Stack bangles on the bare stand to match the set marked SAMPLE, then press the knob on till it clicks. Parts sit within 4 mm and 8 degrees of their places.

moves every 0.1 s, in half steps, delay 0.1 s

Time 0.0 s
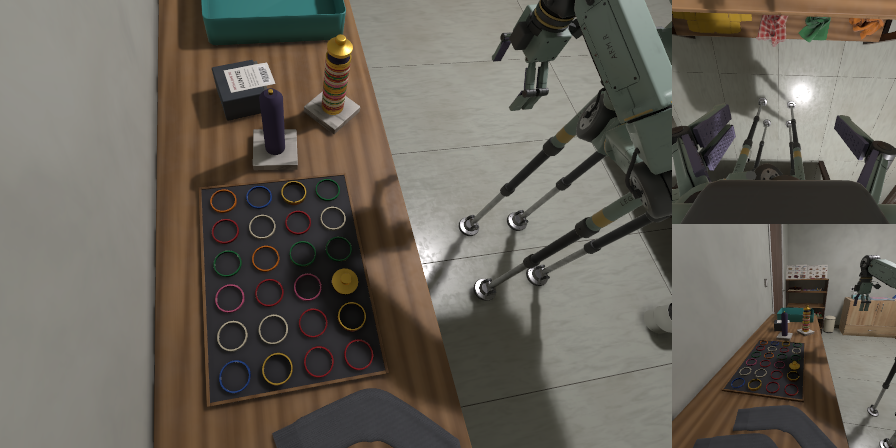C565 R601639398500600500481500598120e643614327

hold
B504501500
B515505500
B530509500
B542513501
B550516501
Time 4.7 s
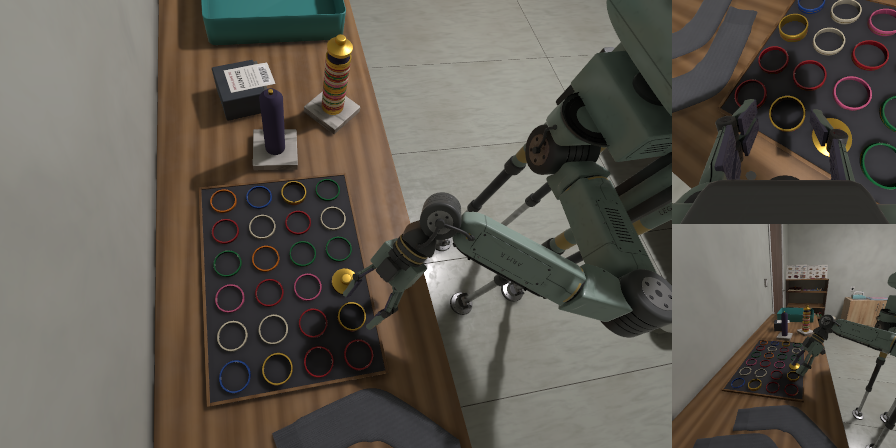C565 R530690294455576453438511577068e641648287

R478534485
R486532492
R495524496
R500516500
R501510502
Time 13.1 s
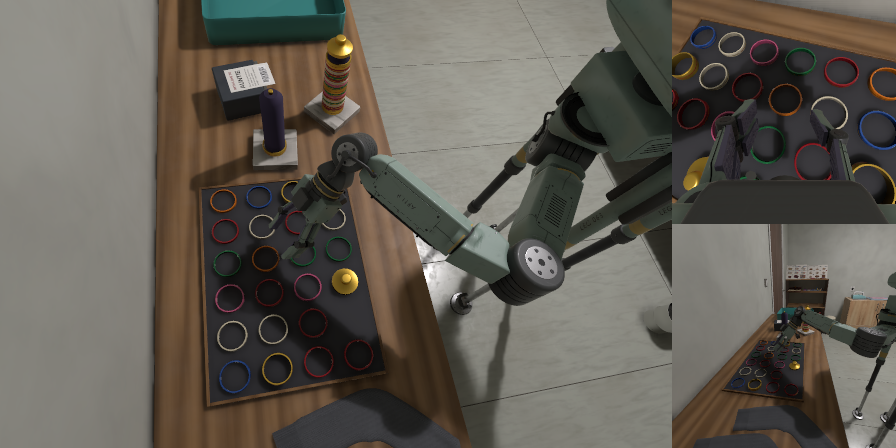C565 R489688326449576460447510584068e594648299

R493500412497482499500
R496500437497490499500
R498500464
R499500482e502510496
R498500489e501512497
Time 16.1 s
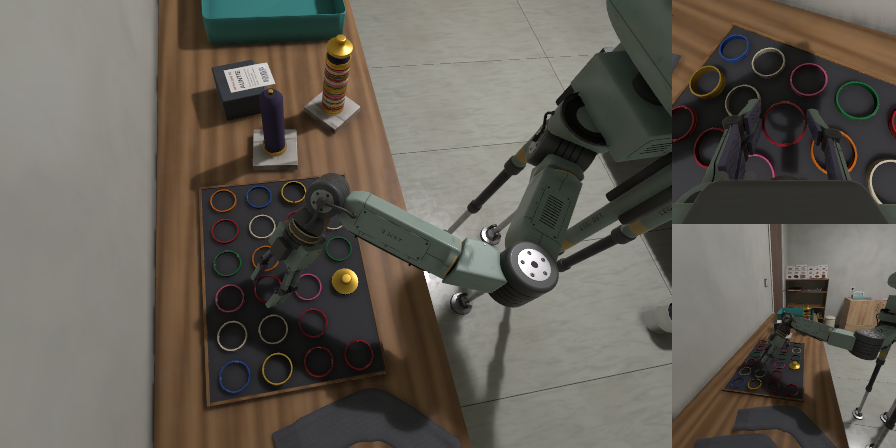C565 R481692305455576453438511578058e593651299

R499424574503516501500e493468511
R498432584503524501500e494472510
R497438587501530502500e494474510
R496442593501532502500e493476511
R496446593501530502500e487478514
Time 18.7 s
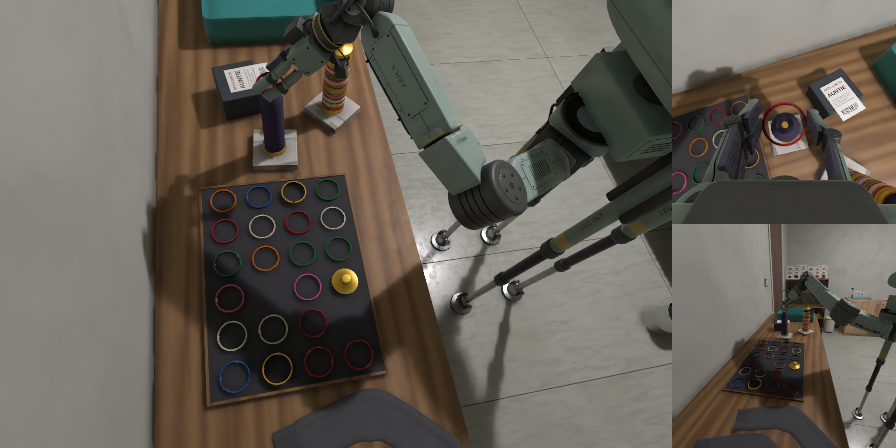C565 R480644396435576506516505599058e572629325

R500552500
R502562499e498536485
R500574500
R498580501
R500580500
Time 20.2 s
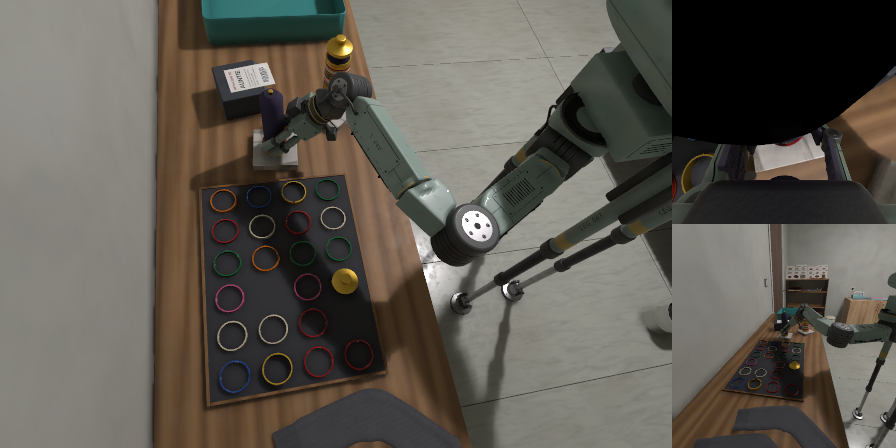C565 R480691395435575506516505599060e571652318

hold
hold
hold
R521494497
R546490492
R561486479
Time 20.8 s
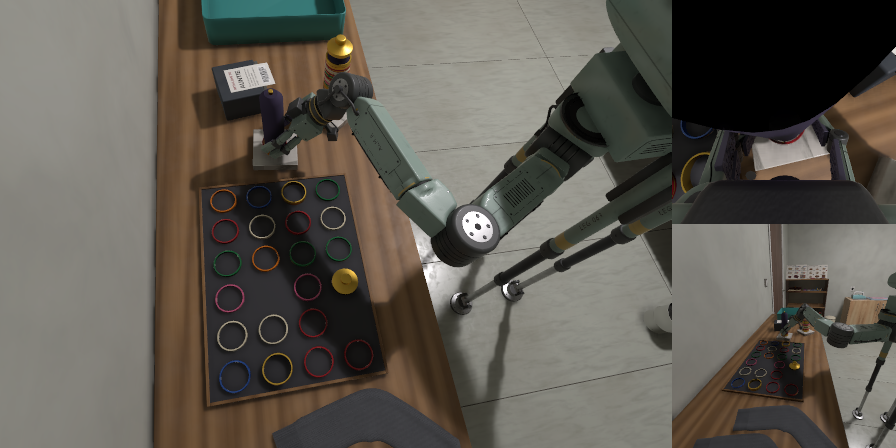C565 R482691395435576506516505599068e572652317

R566486462500498500500
R556488433500492500500
R539494408499484498500e563498450
R528500392497476499500e562502455
R521502391497472499500e557500463
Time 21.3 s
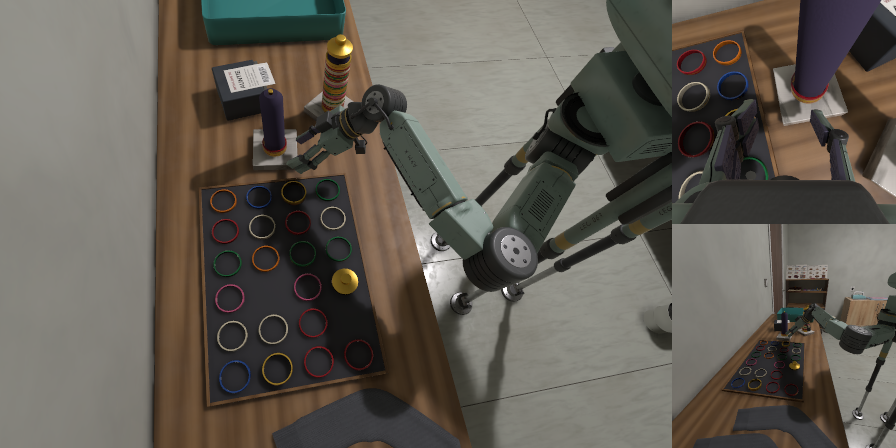C565 R497688381434575502509505599068e586650304

R518500391497468499500e550496471
R517498389497468499500e551494473
R519500388498468497500e551494476
R519502392498468497500e545498479
R520500390497468499500
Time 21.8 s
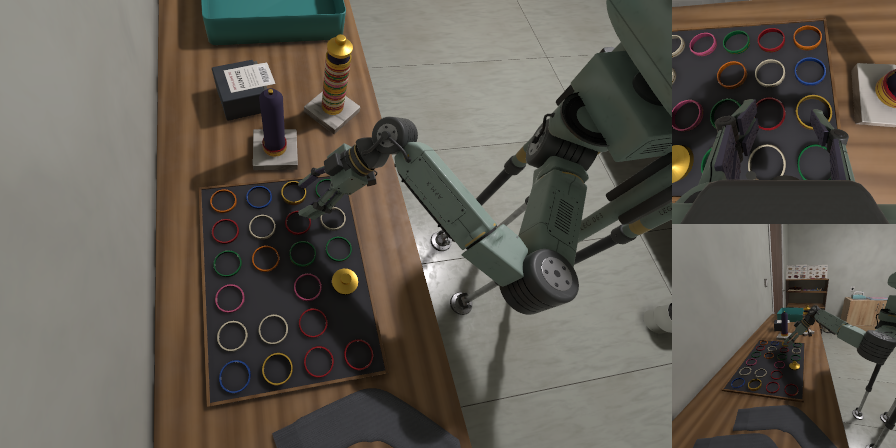C565 R501688351437576482481507598068e601650295

R518500391497468499500
R518500391498468497500
R518502391498468497500
R519502392497468499500e532498491
R519500392497470499500e532502491
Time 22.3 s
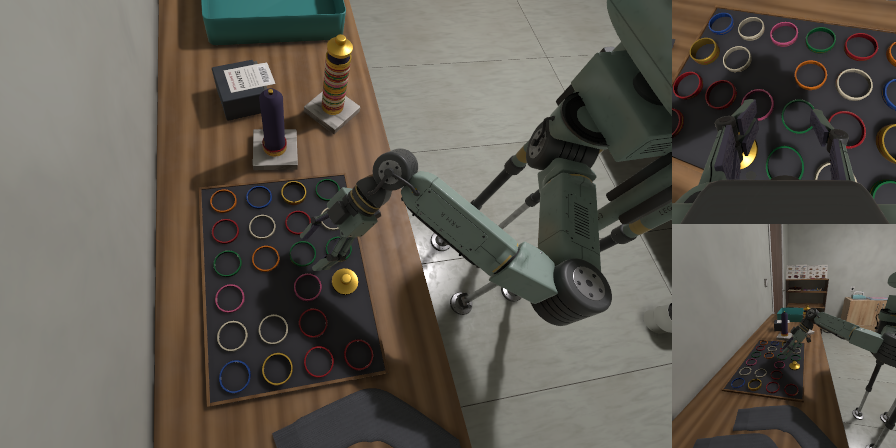C565 R506688320447576463453509588068e613648291

R517498398499478498500e530504492
R515498413499486498500e528502493
R511500438497492499500e522504494
R508500461
R504500479
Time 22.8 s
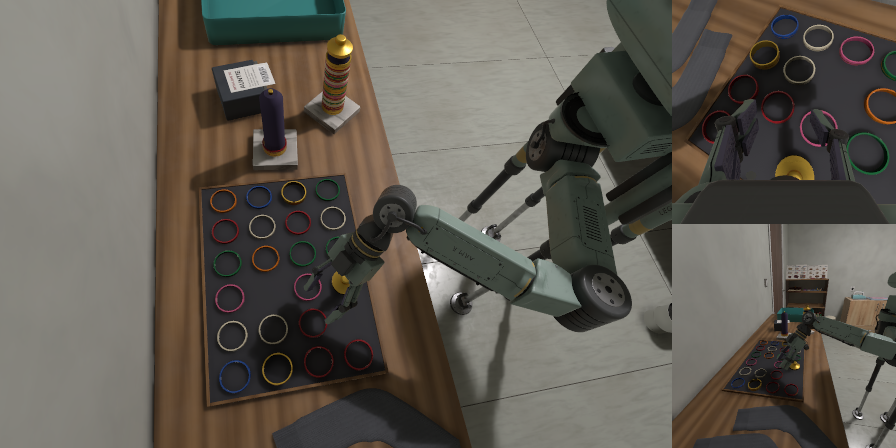C565 R510688295455576453438511578068e620649288

R501500490
R501502497
hold
R500500500
hold
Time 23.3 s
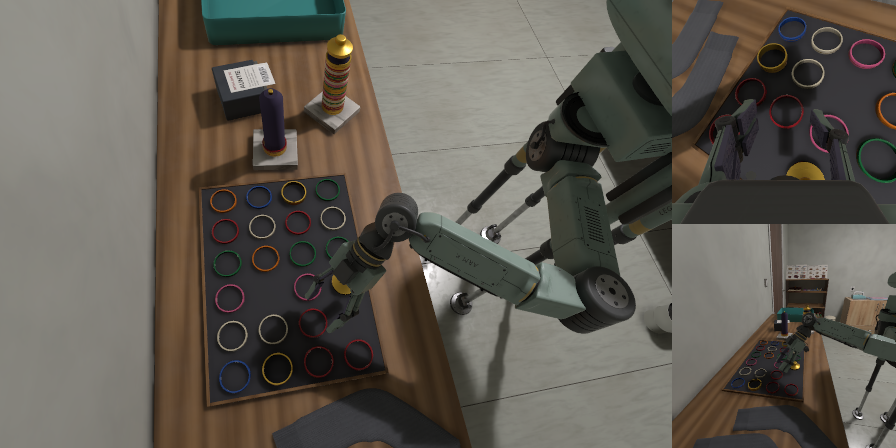C565 R511688292455576453438511577068e622649288

R497500499
R492508493
R482518485
R477532481
R477538481
R486534487
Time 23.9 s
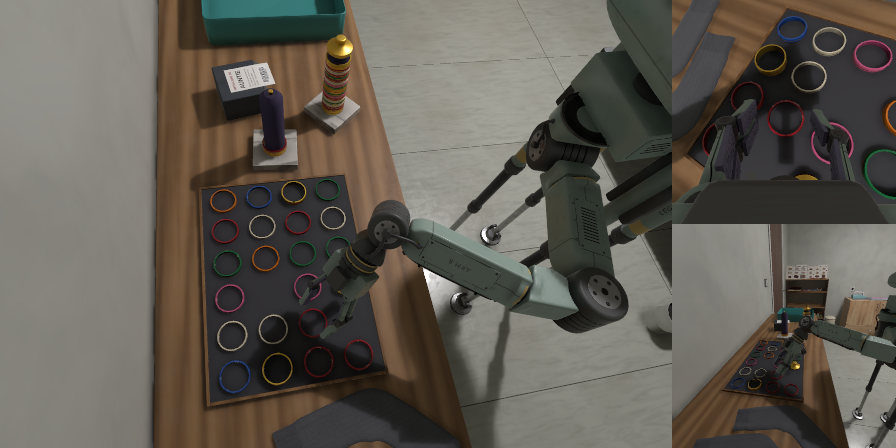C565 R507692289455576453438511577068e620651288

R496526498501500502500
R500516500
R500510500
R500504500
hold
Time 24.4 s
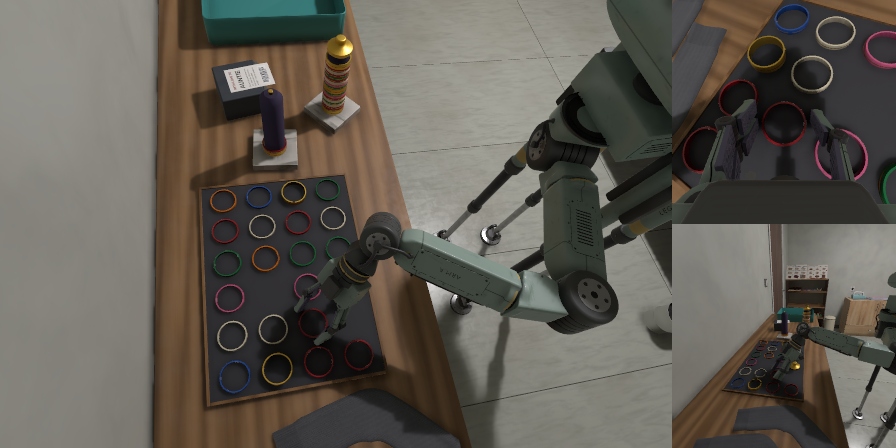C565 R505698288455576453437511577068e619655288

R500500500500500500488
hold
hold
hold
hold
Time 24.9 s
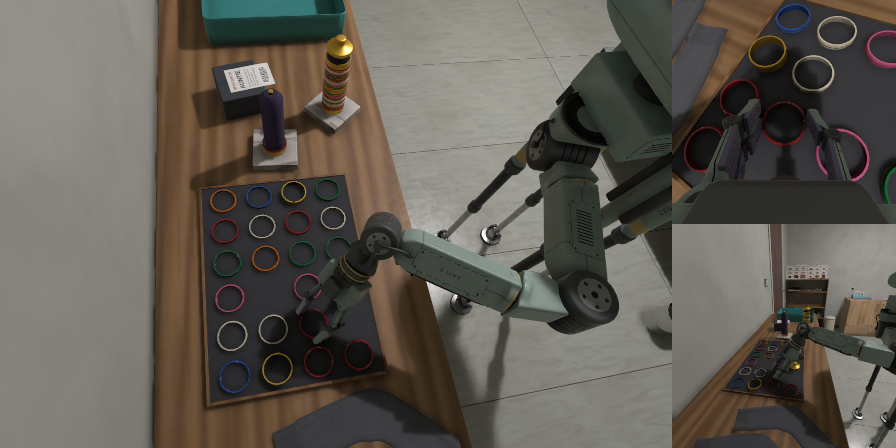C565 R505698288455576453437511577058e619654288

hold
R498482501
R499460505
R494438526500502500500
R488428551500506500500e478464510
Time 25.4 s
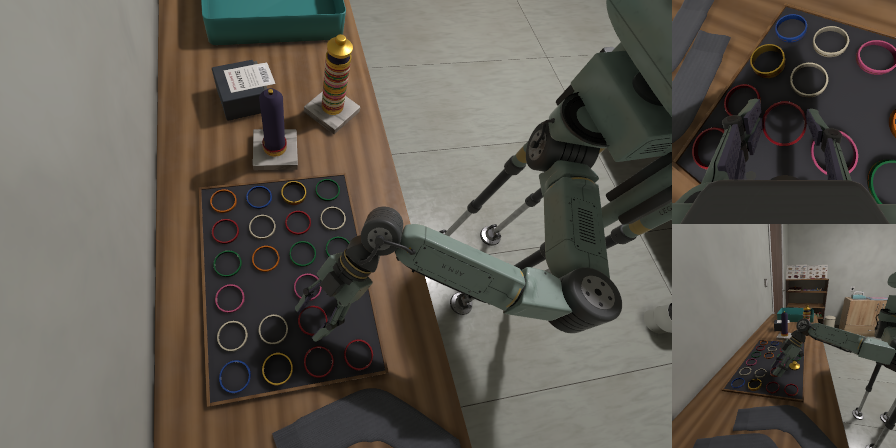C565 R505693289455576453438511577058e619652288

R481430571500512500500e472472511
R480438581500518500500
R480448585501522502500
R477452592503524501500
R477454592503524501500
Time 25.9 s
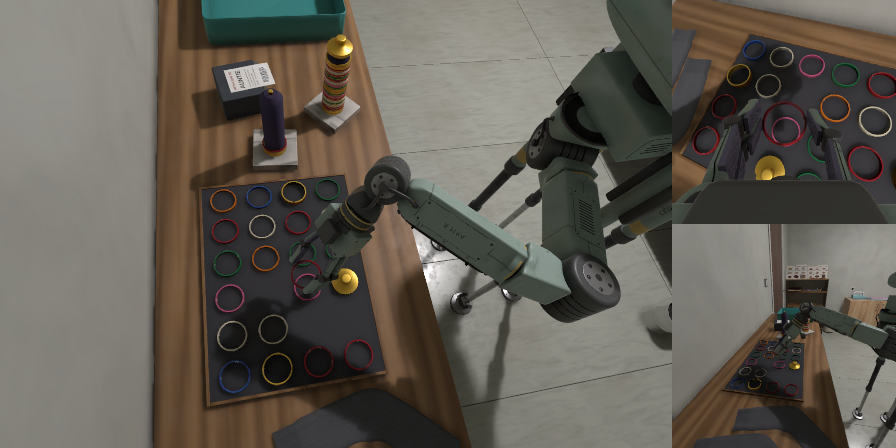C565 R500675310448576461450510586058e612644292

R477456589501524502500
R477454592501526502500e464486518
R476456590503526501500
R475454593503526501500
R477454589501526502500
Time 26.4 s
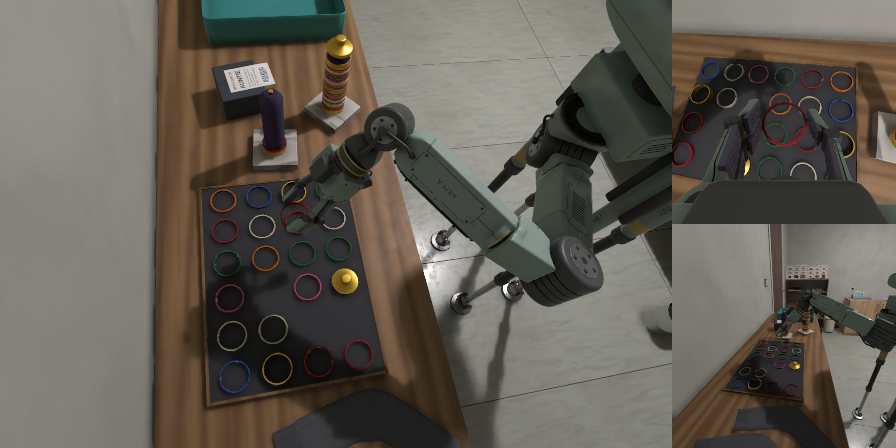C565 R494663335440576476472508596058e603638297

R477454592501526502500
R477456592503526501500
R477456592503526501500e455490530
R477454592501526502500
R477456592503524501500
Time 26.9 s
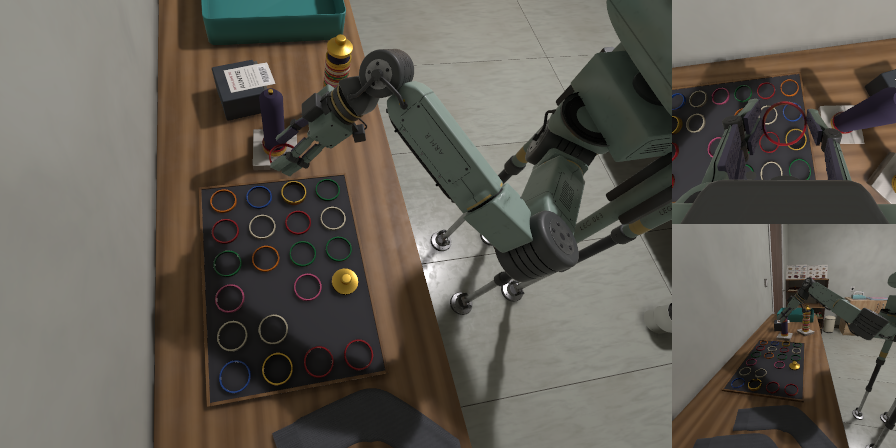C565 R488650361435576492496507600058e591633305

R476456595504524502500
R476460595501522502500
R477468592501516502500
R478480586501510502500
R480494574
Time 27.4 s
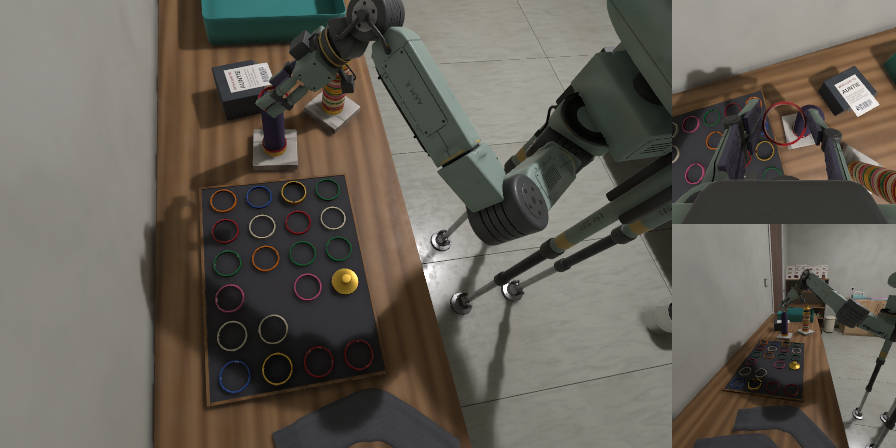C565 R482640387435575506515505599058e579627318

R487506546
R495514524e486508512
R499514505e493514500
R498508501
R500502500
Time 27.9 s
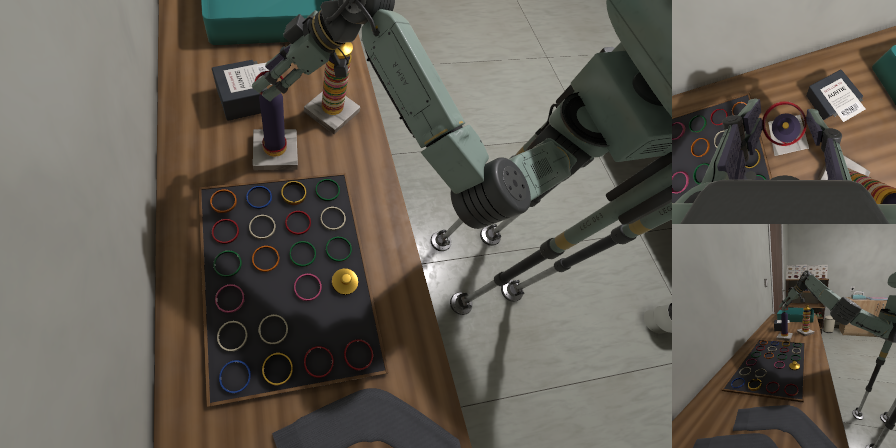C565 R480642395434575506515505599058e573627325

hold
hold
R500500500
R500504500
R500520500
R500536500
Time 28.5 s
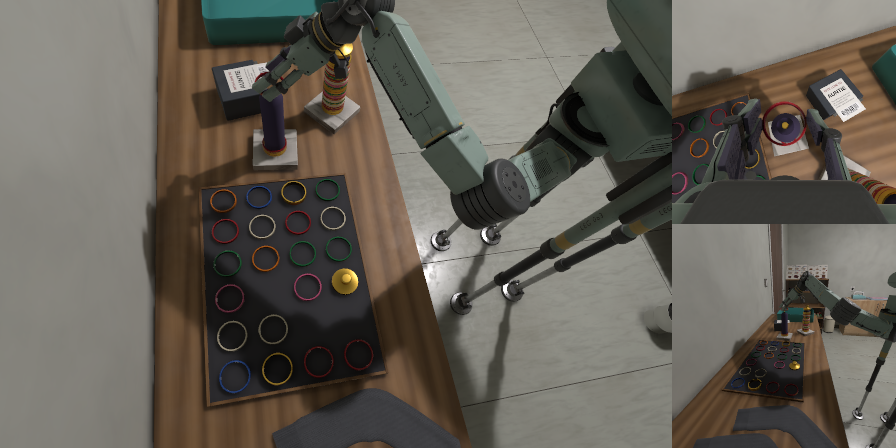C565 R480643395434575506515505599058e573627325

R502546499
R502552499
R500562500
R501570502
R500576500
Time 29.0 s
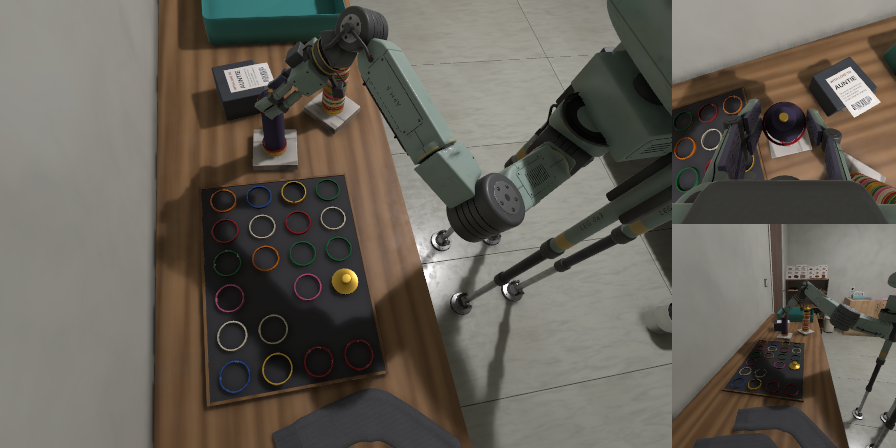C565 R480657395434575506515505599058e573633322

R500580500
R500582500e496544489
R500578500
R500574500
R500566500
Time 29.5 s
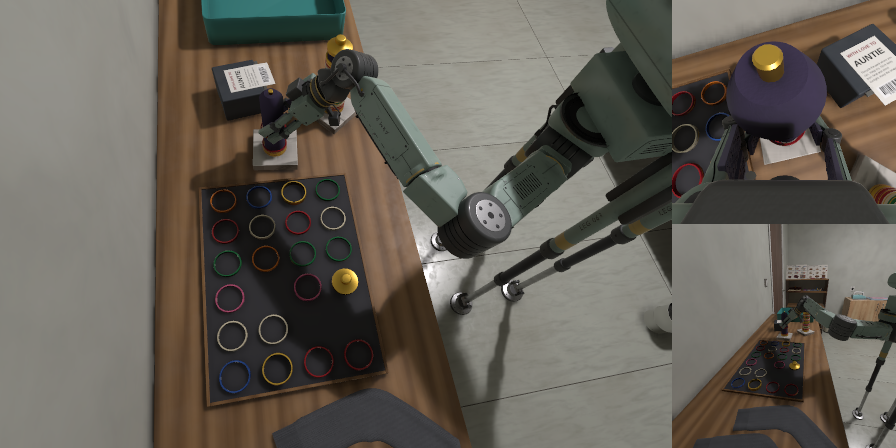C565 R480679395434575506515505599058e572644319

R501548502
R500528500
R500516500
R500508500500500500510
hold
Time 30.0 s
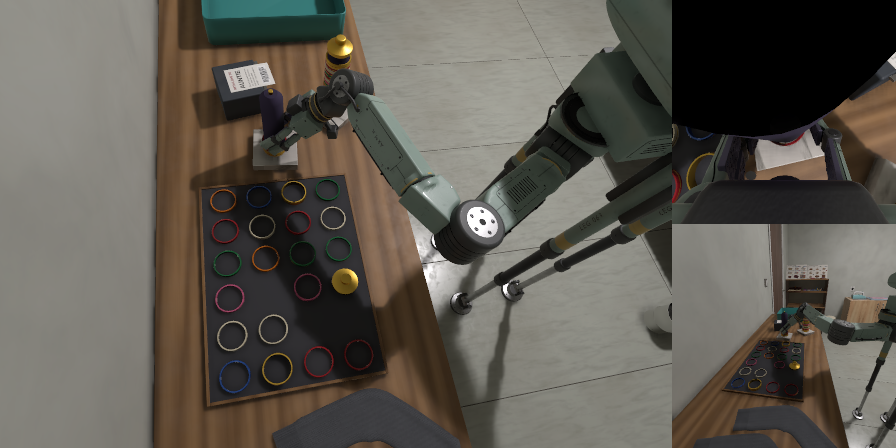C565 R480689395434575506515505599058e572649318

hold
hold
hold
hold
R523494496
R546490492
